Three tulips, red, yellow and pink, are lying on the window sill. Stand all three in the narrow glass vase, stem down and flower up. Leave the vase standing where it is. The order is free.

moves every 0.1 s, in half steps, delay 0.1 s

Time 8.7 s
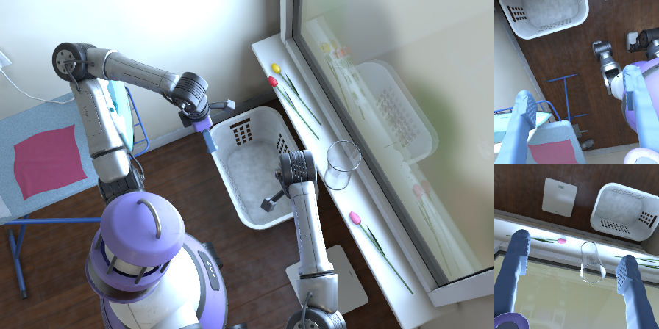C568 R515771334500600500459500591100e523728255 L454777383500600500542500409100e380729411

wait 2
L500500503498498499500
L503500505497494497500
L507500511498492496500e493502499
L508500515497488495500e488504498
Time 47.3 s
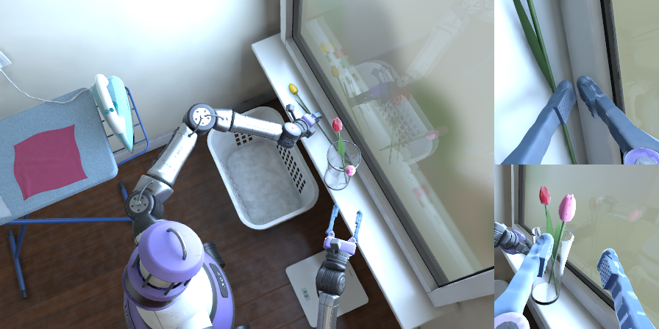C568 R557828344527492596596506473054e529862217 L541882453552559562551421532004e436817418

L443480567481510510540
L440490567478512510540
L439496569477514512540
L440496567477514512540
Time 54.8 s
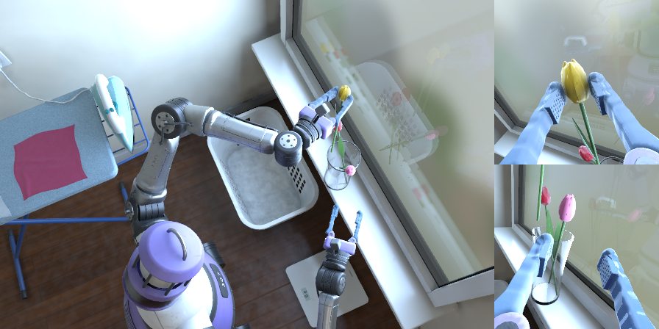C568 R557828344527491596596506473054e529862218 L550761397569508572572491432028e438761387

L507600485503504497500
L500606494
L498608496
L497606495e525524508
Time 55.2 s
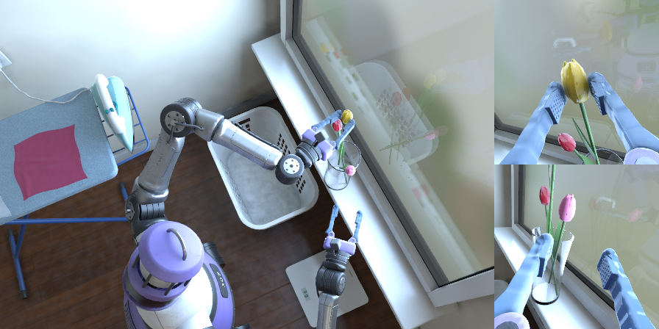C568 R557828344527492596596506473054e529862218 L552783393572504570570490429028e442767391

L497604495
L497596495
L500586494
L500570494
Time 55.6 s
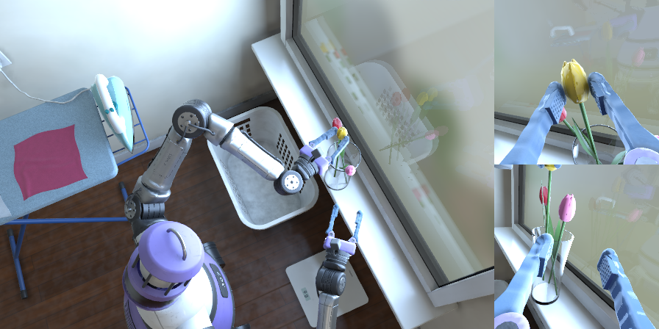C568 R557828344527492596596506473054e529862218 L551805392571504570570490429028e449773392

L498554496
L498536499
L498520499
L498508499
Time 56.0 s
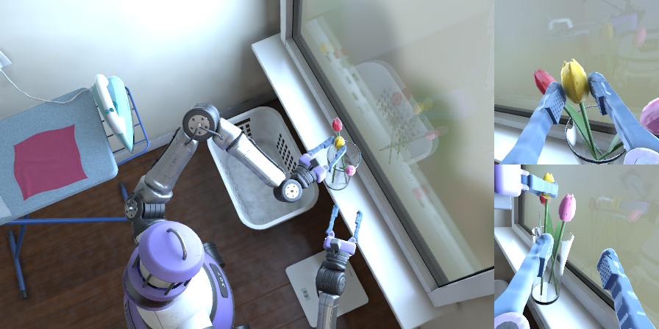C568 R557828344527492596596506473054e529862218 L551815391571504570570490429028e452777392

hold
hold
L502500501502500501526
hold
hold
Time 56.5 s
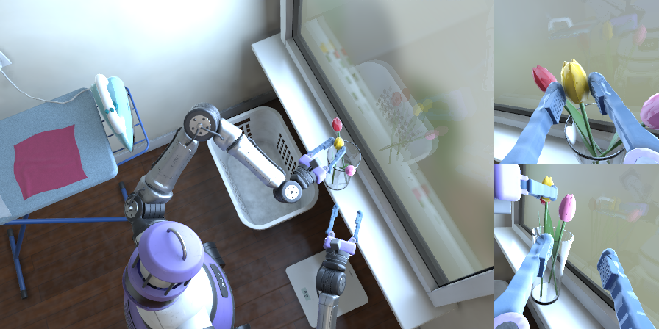C568 R557828344527492596596506473054e529862218 L551816391571504570570491429028e452777392

hold
hold
hold
L494500495
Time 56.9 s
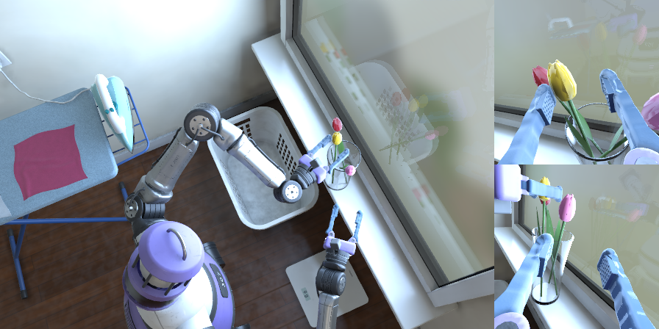C568 R557828344527492596596506473054e529862218 L551816391571504570570491429054e452777392

L484500484
L469498471
L457496458
L446496449
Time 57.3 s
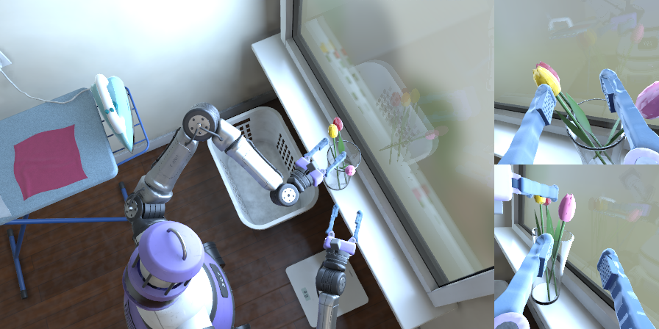C568 R557828344527492596596506473054e529862218 L546816387571504570570491429054e451775392

L440496441
L435496437
L434496436500500500500
L440496441497502503500
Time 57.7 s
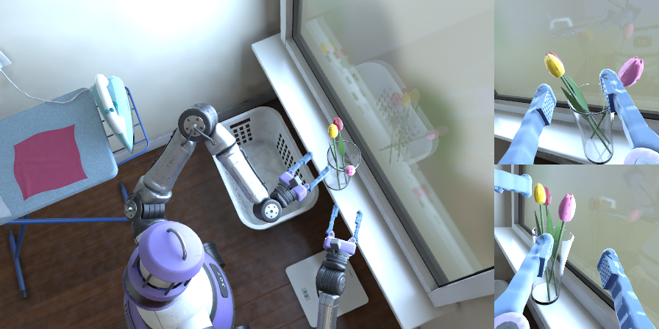C568 R557828344527491596596506473054e529862218 L532815373572504570570491429054e450771388

L448494453496506505500
L460494466496506505500
L474496478498506506500
L486496486499504504500
